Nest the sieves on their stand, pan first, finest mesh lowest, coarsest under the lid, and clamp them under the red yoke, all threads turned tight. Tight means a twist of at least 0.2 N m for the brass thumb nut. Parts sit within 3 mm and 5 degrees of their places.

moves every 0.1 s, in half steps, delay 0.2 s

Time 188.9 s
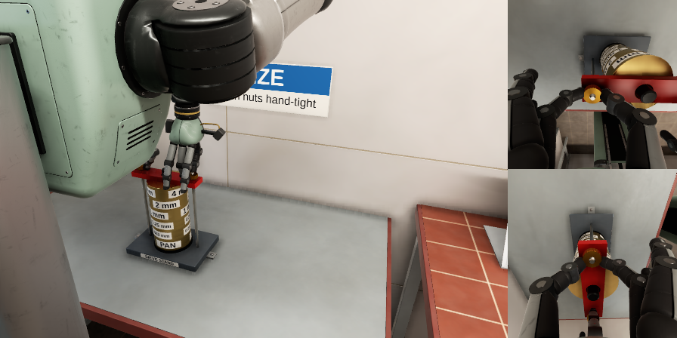C526 R460598450499600500457499410013t500483644i523582644m500514645r477579644e526494436 L425598462500600500587500450018t500519645i523421645m500484646r477414642e368486482

R513498487496598497500e513516498 L498498496499568503500i500501500r500503501
R514500484495598498500e510516497 L498498496501566502500r500503501
R513500478495574498500t500510496m500487494 L497498495501552502500t500487495m500519492r500501500
R512498471496536497500t500497501m500504502 L494498492501528502500t500499500i500499500m500499500r500498499
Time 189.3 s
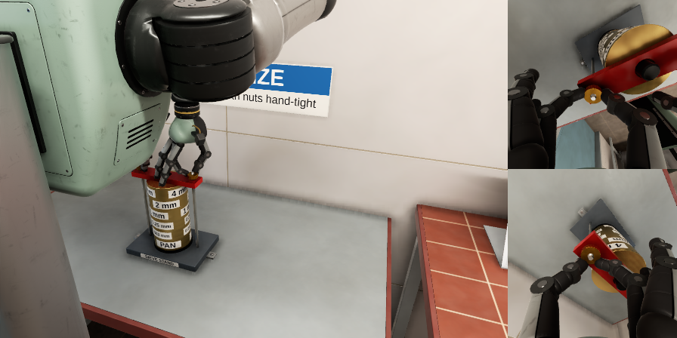C526 R461598452499600501405499468005t500487643i523582644m500509643r477577645e527497436 L426598463501600500549499413016t500520645i523423645m500486646r477419644e369484482

R510498470t500496501m500504502 Lt500500499
Rt500497501m500503501r500498501 Lt500500499m500498501
Rt500499499m500500499 Lt500500499m500498500
L498498496
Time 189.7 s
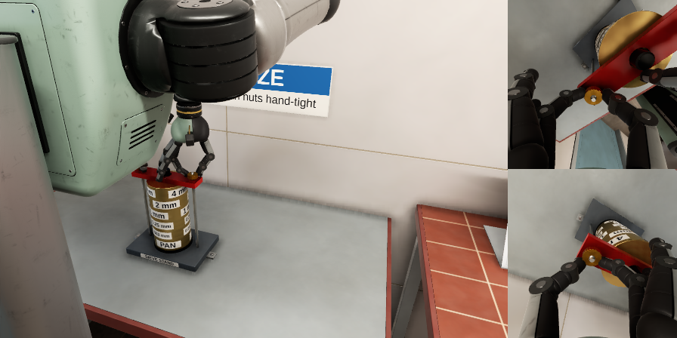C526 R462598449500600500403500476020t500480645i523582644m500518646r477579645e528498435 L425598462500600500542500409023t500522645i523421645m500482647r477417643e368484481

Rt500498499i500501499m500501499r500501499 Lt500504500i500499499m500497499r500499499
Rt500496499i500511493m500505500r500512493 Li500488493m500496499r500490494
Rt500495500i500513492m500507501r500514492 Li500486492m500495500r500487492
Ri500513491r500514492 Li500486492m500497500r500488492
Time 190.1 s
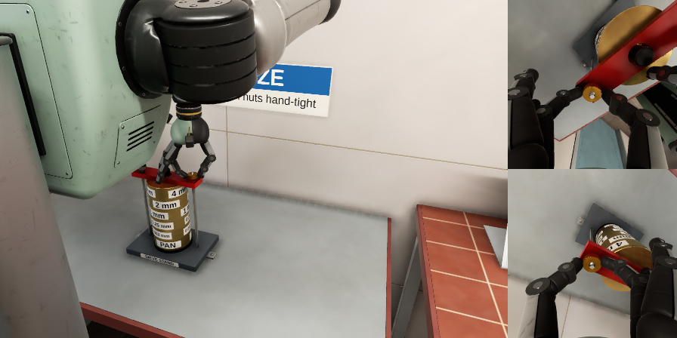C526 R462598448500600500403500476027t500476644i523587640m500521646r477585641e528498435 L425598462500600500542500409030t500525644i523415642m500477646r477411640e368484481

Ri500511492m500502501r500511493 Li500488492m500499500r500490492
Rt500499500i500508493r500510493 Li500490492r500493494
Rr500507494 Li500493494r500495496
Ri500502498
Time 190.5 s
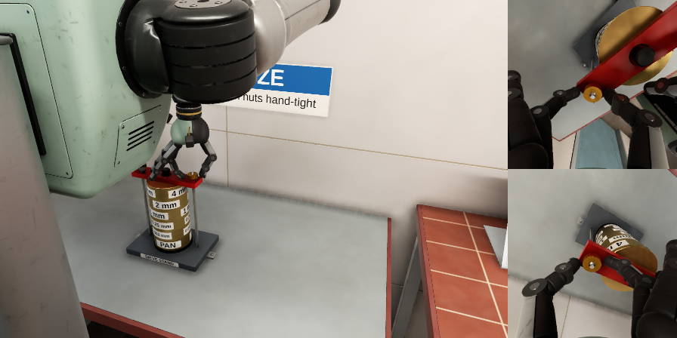C526 R462598448500600500403500476033t500474645i523601631m500524647r477598633e528498435 L425598461500600500542500409033t500526644i523402633m500475646r477400631e368484481

Ri500504496r500503497
Ri500504496r500503498
Li500499499
R499488498t500497500i500504496m500504500e499486498 L501488497t500504500m500497500
R499468498i500504496e498458492 L501468497
